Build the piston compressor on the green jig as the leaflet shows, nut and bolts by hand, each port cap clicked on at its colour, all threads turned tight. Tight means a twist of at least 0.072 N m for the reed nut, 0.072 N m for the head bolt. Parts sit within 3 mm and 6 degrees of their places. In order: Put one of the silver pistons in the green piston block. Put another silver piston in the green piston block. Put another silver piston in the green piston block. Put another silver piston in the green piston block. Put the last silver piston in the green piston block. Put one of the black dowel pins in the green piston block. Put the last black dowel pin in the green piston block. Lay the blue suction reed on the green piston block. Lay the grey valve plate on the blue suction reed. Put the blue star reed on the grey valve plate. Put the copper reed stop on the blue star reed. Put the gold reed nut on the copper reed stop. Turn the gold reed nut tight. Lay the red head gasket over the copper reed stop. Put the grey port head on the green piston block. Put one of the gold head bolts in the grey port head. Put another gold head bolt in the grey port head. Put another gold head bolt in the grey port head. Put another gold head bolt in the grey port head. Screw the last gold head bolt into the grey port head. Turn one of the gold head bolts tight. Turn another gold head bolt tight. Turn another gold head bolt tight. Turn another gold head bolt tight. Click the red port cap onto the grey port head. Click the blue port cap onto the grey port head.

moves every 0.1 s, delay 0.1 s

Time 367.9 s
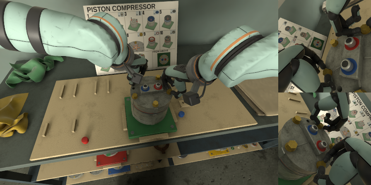C552 R524569311501600500447500585003t515527590i515549591m505536558e607508275 L500569323501600500448500415004t514473590i516450590m506464560e415509290 E499537

Ri501494498 Lt501493497i500504499m500500497
Rm500500497 Lt501493497m500500497
hold
R499499499500503500500 L500499500500504500500m500500497
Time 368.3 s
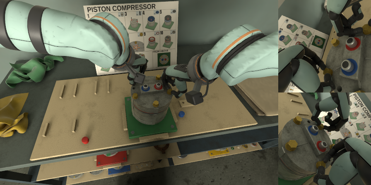C552 R524569312500600500446500584003t515526590i515548591m505537555e607509275 L500569323500600500448500414003t514473591i515451590m506464557e416509290 E499537

R500500499500523500500i501495497m500501498 L501499500499523500500
R500500498499544500500e465474514 L501499500499544501500m500500497
R499499498500553500500 L501499500500553500500
R499499498501554499500 L501499500500554499500i501504498m500499498
